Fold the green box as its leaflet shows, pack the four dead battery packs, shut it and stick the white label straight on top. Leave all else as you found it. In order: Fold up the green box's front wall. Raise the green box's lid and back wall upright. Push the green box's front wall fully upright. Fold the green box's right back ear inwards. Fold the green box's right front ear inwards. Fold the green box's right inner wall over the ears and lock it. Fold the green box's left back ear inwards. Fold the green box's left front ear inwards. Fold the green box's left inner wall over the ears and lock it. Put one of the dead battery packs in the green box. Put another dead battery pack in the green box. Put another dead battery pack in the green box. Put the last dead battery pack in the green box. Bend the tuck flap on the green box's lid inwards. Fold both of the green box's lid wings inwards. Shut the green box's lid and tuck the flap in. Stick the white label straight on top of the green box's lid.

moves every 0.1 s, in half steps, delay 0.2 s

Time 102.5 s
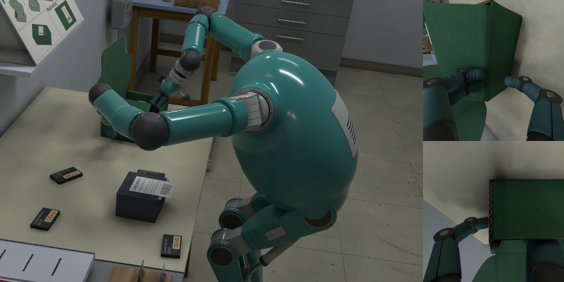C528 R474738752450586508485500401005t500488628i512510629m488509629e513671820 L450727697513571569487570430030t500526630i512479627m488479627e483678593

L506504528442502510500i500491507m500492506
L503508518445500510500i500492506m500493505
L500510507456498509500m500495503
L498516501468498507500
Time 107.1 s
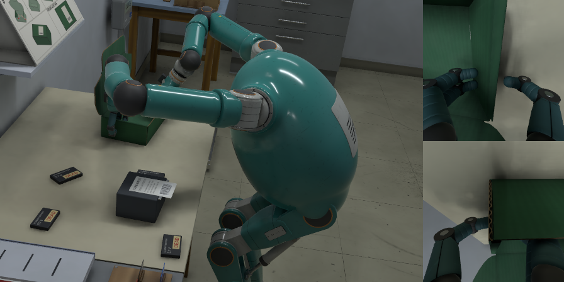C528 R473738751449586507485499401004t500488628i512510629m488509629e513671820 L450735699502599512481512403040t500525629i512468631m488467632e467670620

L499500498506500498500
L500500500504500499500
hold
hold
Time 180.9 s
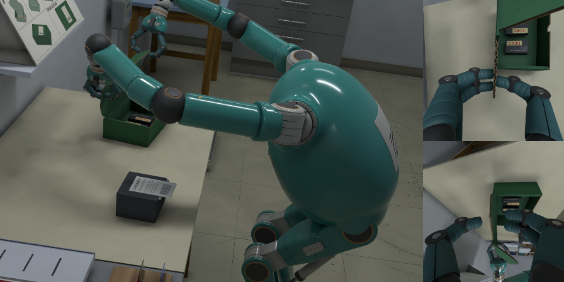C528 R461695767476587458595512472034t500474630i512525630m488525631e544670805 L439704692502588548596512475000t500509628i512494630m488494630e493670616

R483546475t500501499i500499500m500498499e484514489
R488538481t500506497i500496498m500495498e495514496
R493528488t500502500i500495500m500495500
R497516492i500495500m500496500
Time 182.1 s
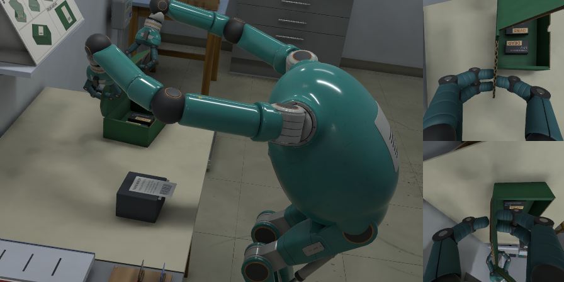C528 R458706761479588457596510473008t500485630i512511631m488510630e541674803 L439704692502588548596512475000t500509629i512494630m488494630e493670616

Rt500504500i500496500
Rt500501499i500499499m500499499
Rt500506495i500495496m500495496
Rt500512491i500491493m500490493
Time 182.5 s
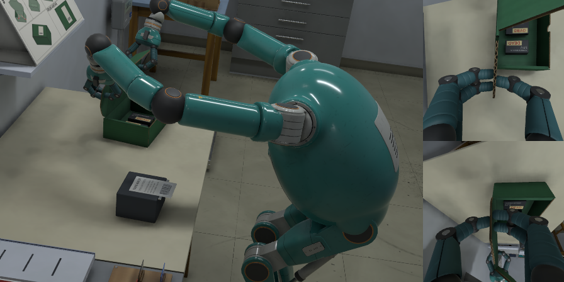C528 R458706761479588457596510473000t500489630i512506631m488506631e541674803 L439704692502588548596512475000t500509629i512494630m488494630e493670616

Rt500514490i500489493m500489493
R500498500500504500500 L502500499500496500500
R509500498498520501500i500489493m500488493 L510502497502480499500
R516500495495538504500 L519504495503464498500
R520502493495550506500 L525506496506450501500
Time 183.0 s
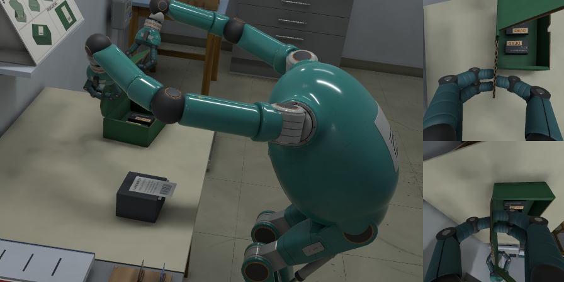C528 R458707761478588457595510472000t500490629i512505630m488506630e541674803 L439704692501588548597512477000t500509629i512494630m488494630e493670615

R521502489495560506500 L526506498508440501500e522484440
R522502486492562506500 L528506501510436500500
R521504484490564507500 L528506504511436501500
R517504482490564507500 L526506508511436501500
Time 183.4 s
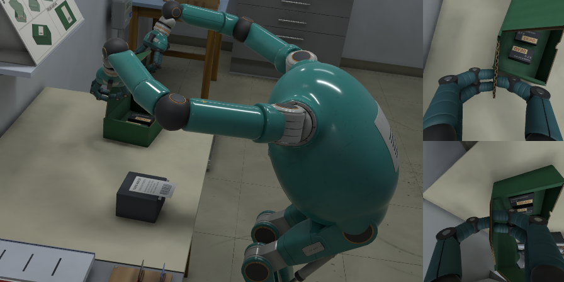C528 R461707759461585466579512440000t500490629i512505630m488506630e550674811 L443704691483586549598512512000t500509629i512494630m488494630e497668604

R515502481492562506500e502486499 L526508510513438500500
R511502479489564506500e492484493 L524508514515440496500
R510504477488564507500e478494484 L521508517516442495500
R506504478488560507500 L518506517518446497500
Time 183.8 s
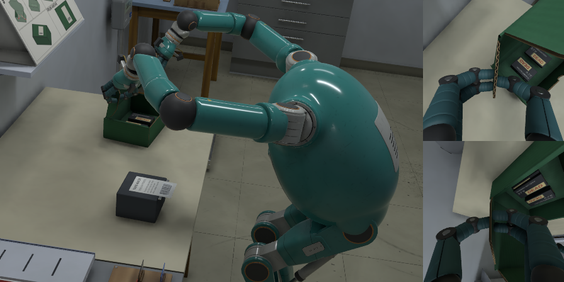C528 R465708756444581483543511410000t500490629i512505630m488506630e554671813 L448705693460581542581511557000t500509629i512495630m488494630e500665599

R504504479489556506500 L516506518518448497500
R500502480492552506500 L513506520518450497500
R500502480492548506500 L510506520519452498500
R498502481490546507500 L507506520519458498500
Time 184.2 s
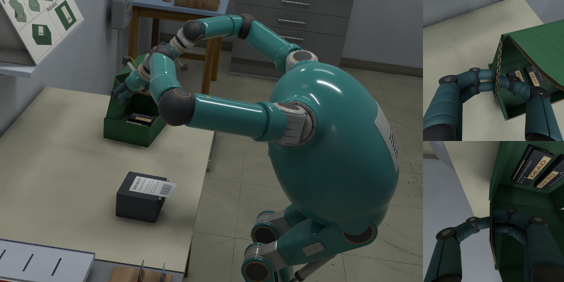C528 R466708752437578504500504400000t500490629i512505630m488506630e548671809 L452705696446578532551500586000t500509629i512495630m488494630e498664603

R498504484492542509500 L506508518517468502500
R507512487496528518500 L515516509514480515500
R518522491505512529500 L523526500511492527500
R524528494508502534500 L526534498510498533500e497524490
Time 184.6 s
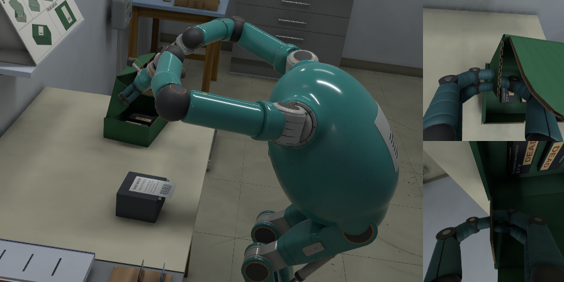C528 R466709748437575521466498406000t500490629i512505630m488505630e540672801 L454706699437574524523488597000t500510629i512494630m488494630e495665610

R524532494507500535500 L525538496511500534500
R519532495506498531500e504526505 L520538497509504528500
R516530498507496522500 L518536497506506524500
R510522500507496515500 L510528497503506518500
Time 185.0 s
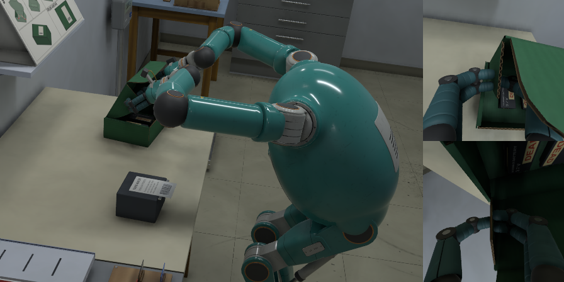C528 R470713746422557527463492408000t500490629i512505630m488505630e540678802 L459711698421555526522485596000t500510629i512495630m488494630e495670609

R506516501505496509500 L507520500500504510500i500511493m500513490
R503510500 L503514500
R500504500500500500500 L500508503500502500500
L500506503
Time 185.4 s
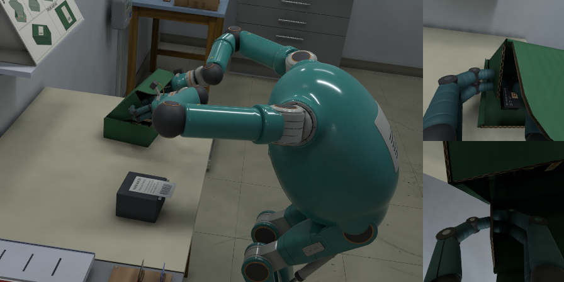C528 R473718746414544526467492406000t500490629i512505630m488505630e541682803 L461715697415543530527486595000t500510629i512494629m488494631e494676608

hold
Rt500510494i500492495m500491495
Rt500503498i500497498m500497498
Rt500499500i500501500m500501500
Rt500498500i500502500m500502500
Rt500497500i500504500m500504501
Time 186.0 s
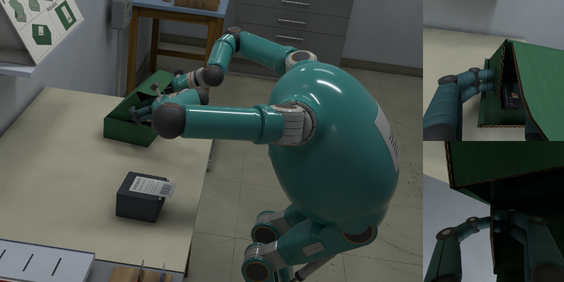C528 R473718746414544526467492406000t500490629i512505630m488505630e541683803 L462716697415542531527486595000t500510629i512494629m488494631e494677608

Rt500496500i500505500m500504500
Rt500489500i500512500m500512500
Rt500489500
Rt500490500m500509501 Li500511495
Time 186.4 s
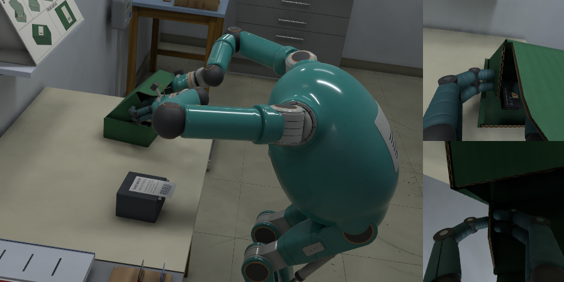C528 R473718746414544526467492406005t500486629i512508630m488508630e541683803 L462716697415542531527486595000t500510629i512494629m488494631e494677608

Rt500497500m500504501
Rt500503500
hold
R501500502
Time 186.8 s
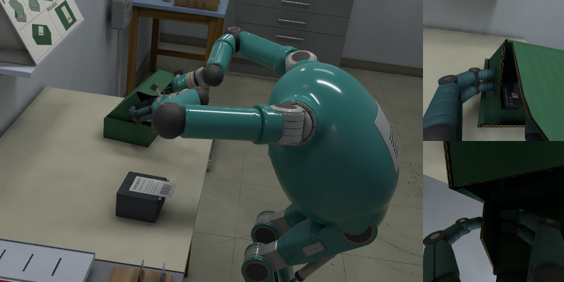C528 R473718746414544526467492406026t500475629i512518630m488518630e541683803 L462716697415542531527485595000t500510629i512494629m488494631e494677608

R512496503506494501500t500502500
R523492507510486500500
R530488510502470493500
R532486508489458486500
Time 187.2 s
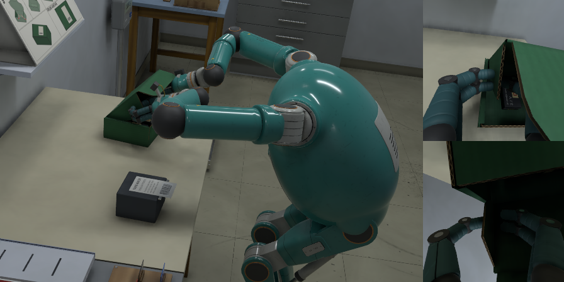C528 R474718746414544525469493405022t500479629i512519631m488519631e541682804 L462716697415542531527485595000t500510629i512494630m488494631e494677608

R538484503481460485500
R541488504478468484500
R534492527479474479500
R524494554476478473500
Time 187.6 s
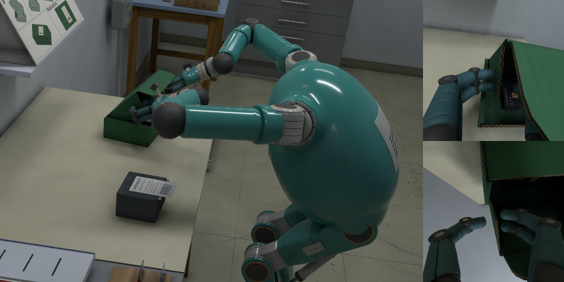C528 R481715747414551500493489401022t500480629i512519631m488519631e559675816 L462716697415542531527486595000t500510629i512494630m488494631e494677608

R519490564475480471500
R518468557482488471500
R520442543492496470500
R521426524500500467500
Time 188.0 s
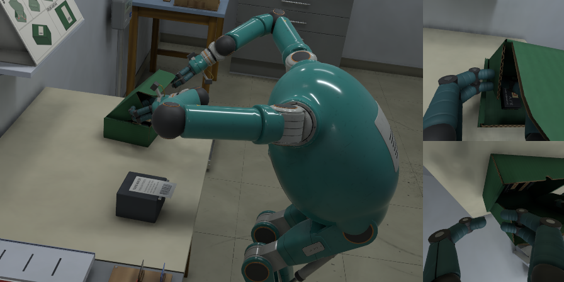C528 R488714756426564477506472404022t500480629i512519631m488519631e582666823 L462716697415542531527486595000t500510630i512494630m488494631e494677608

R520412507506504462500
R510414477512508460500
R490434435513510462500
R472460405515510461500 Lt500487491i500510495m500514489
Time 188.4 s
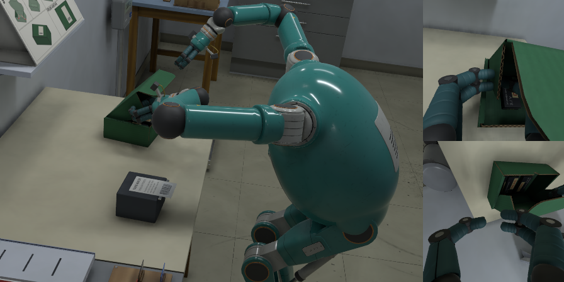C528 R493698762443579476499470405022t500480629i512519631m488519631e584661822 L462716697415542531527486595000t500510630i512494630m488494631e494677608

R467482392516510462500
R468502386515510463500e366462386
R468518383515510463500e387462373
R471522394514508466500e406478375
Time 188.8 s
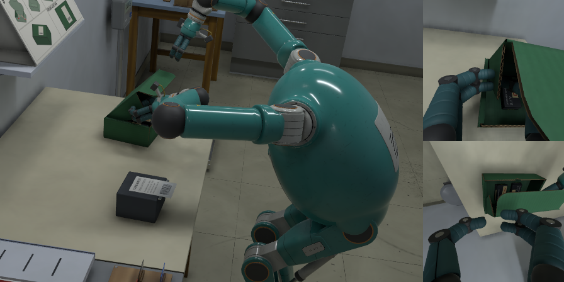C528 R489688744467594488486483403022t500480629i512519630m488519631e553654808 L462716697415542531527486595000t500510629i512494630m488494630e494677608

R477522414512506473500e430494393
R485524441507504482500e455504426
R492530473502502493500e480510470
R498532494
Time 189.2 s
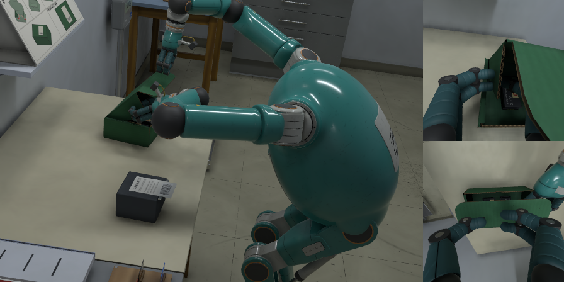C528 R484692722492600500477498403022t500480629i512519630m488519631e532649781 L462716697415542531527486595000t500510629i512494630m488494630e494677608

R501524502
R503514500
R500506500
hold
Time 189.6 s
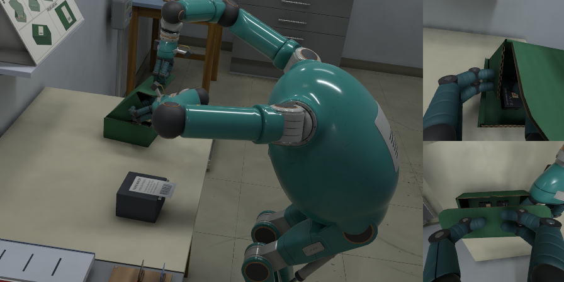C528 R483698718495600501476500403022t500480629i512519630m488519631e530652778 L462716697415542531527486595000t500510629i512494630m488494630e494677608

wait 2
Lt500492495i500505498m500508494
Lt500499500i500501500m500501500
Lt500501500i500499500m500499500
Lt500503500i500497500m500497500
Lt500504500i500496500m500496500
Lt500508500i500491500m500491500
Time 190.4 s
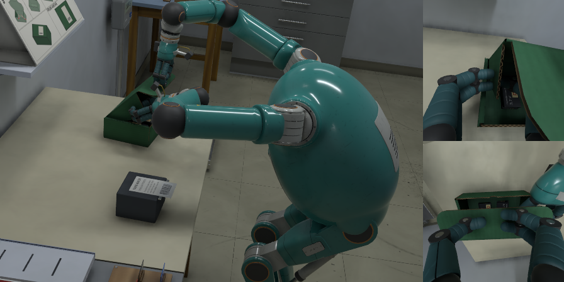C528 R483699718495600501476500403022t500480629i512519630m488519631e530652778 L462716698415542531528485595001t500511630i512493630m488493631e494677608

Lt500508500i500489500m500488499
Lm500488499
Li500495501m500491499
Lm500498500
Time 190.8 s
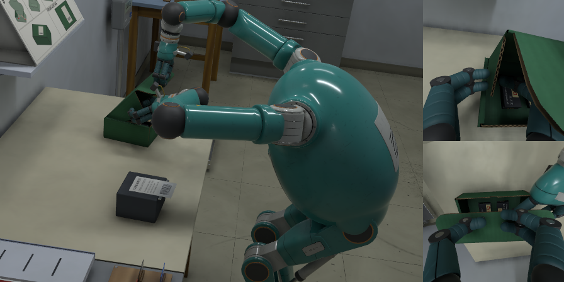C528 R483699718495600501476500403022t500480629i512519630m488519631e530652778 L462716698415543531528486595018t500518630i512484630m488483630e494677608

Lm500502501
hold
Rm500501500 L504498499497502502500
L515494496494508505500
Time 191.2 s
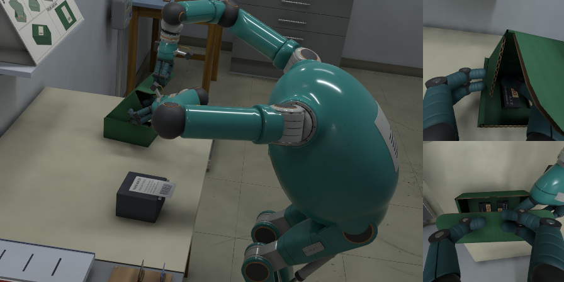C528 R483699718495600501476500403022t500480629i512519630m488519631e530652778 L462716698415543531528486595023t500520630i512481631m488479630e494677608

L521490494491512502500m500501500
L520492490490516490500
L523492484494520482500
L531488481504524479500
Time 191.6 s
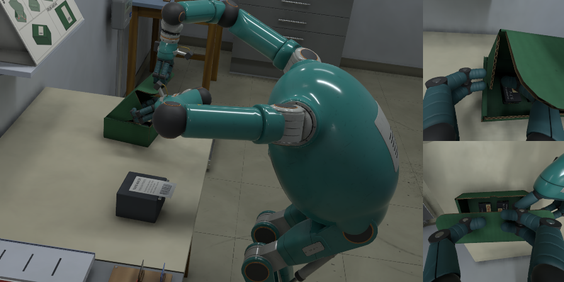C528 R483699718495600501476500403022t500480629i512519630m488519630e530652778 L465715697417544535534491594023t500520630i512481631m488481631e495675606

L527490469509526473500
L506492445508524464500
Rm500500501 L485490428508522458500
L470472438505514461500
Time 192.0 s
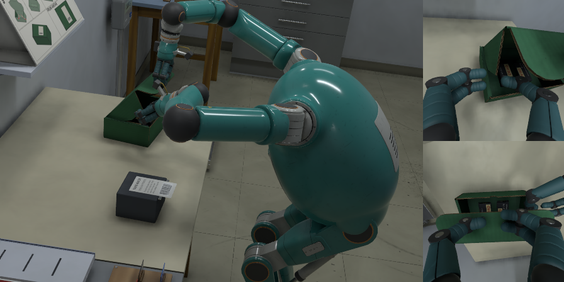C528 R483699718495600501476500403022t500480629i512519630m488519630e530652778 L471714691434557549548481586022t500520630i512481631m488481631e502670592

L457450455497506467500
R501506502501500504500 L450436478486500473500e498460517
R503514500503502510500 L447428500480496477500
R504518499505502514500 L454442535476494478500
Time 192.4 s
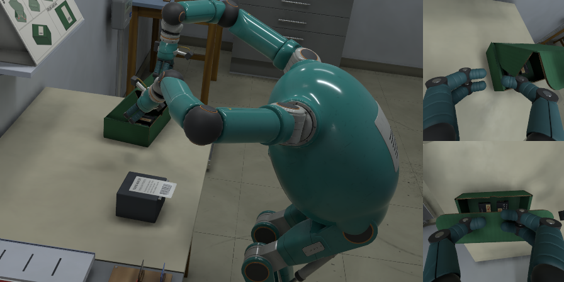C528 R483699718494600501476500403022t500480629i512519630m488519631e530652778 L463706679455572554547468582022t500520630i512481631m488481631e515662577

R503518498504500515500 L461470568476492478500
R502512499501500512500m500501501 L465492592474492480500
R501506502501500504500 L469504604474492482500e447476654
L475510608475490484500
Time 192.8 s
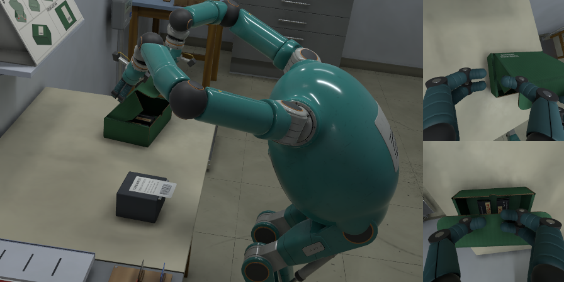C528 R484702718484599504476500403021t500480629i512519630m488518630e531652780 L454696689467586538539476589022t500520630i512481631m488481631e505655594

L477512604477490483500
L484526598477490483500
L495542592477492483500
Rm500502501 L504552578479492486500
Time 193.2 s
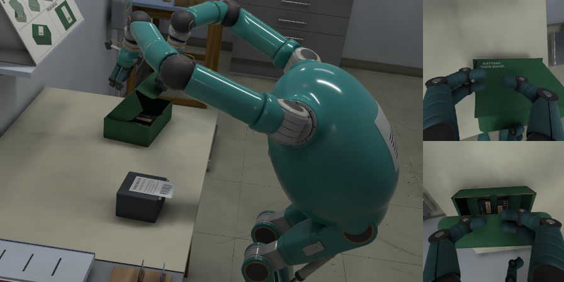C528 R484702718483598504476500403022t500480629i512519630m488519631e531652781 L449699711479596519530488594022t500520630i512481631m488481631e496652629

L508552559483494488500
L507544538488496491500
L503538518
L500528503
